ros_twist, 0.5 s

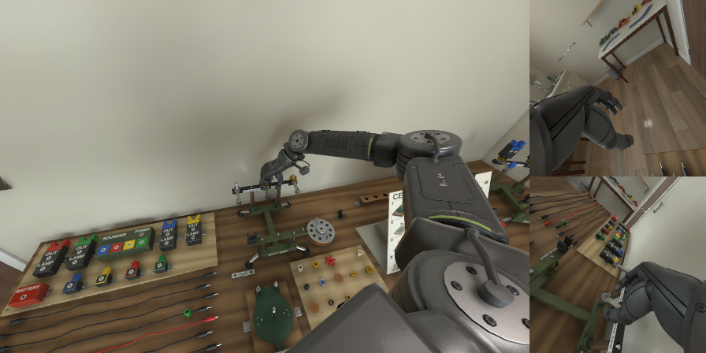R 529 -303 1038, 1 0 -100, 43 90 0, 21, tips 13 16 104, 12 62 106, 5 37 62, -8 34 55, -18 33 50. L 467 685 1110, -1 0 -100, 8 -100 0, 44, tips 12 -11 105, 20 -67 105, 6 -68 105, -8 -34 55, -18 -33 50. Base. Head -30 43. Camera 124 -41 1544, 63 -37 -68, -51 -86 0

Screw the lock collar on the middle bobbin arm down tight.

right_twist: {linear: {x: -0.005, y: -0.013, z: -0.010}, angular: {x: 0.00, y: 0.00, z: 0.00}}
right_gripper: {position: 0.021}
right_thumb: {thumb_x: 0.000, thumb_y: 0.000, thumb_z: 0.000}
right_index: {index_x: 0.000, index_y: 0.000, index_z: 0.000}
right_middle: {middle_x: 0.000, middle_y: 0.000, middle_z: 0.000}
right_ring: {ring_x: 0.000, ring_y: 0.000, ring_z: 0.000}
right_little: {little_x: 0.000, little_y: 0.000, little_z: 0.000}
left_twist: {linear: {x: 0.001, y: 0.000, z: -0.001}, angular: {x: 0.00, y: 0.00, z: 0.00}}
left_gripper: {position: 0.044}
left_thumb: {thumb_x: 0.000, thumb_y: 0.000, thumb_z: 0.000}
left_index: {index_x: 0.000, index_y: 0.000, index_z: 0.000}
left_middle: {middle_x: 0.000, middle_y: 0.000, middle_z: 0.000}
left_ring: {ring_x: 0.000, ring_y: 0.000, ring_z: 0.000}
left_little: {little_x: 0.000, little_y: 0.000, little_z: 0.000}
cmd_vel: {linear: {x: 0.000, y: 0.000}, angular: {z: 0.000}}
head: {pan: 0.00, tilt: 0.00}
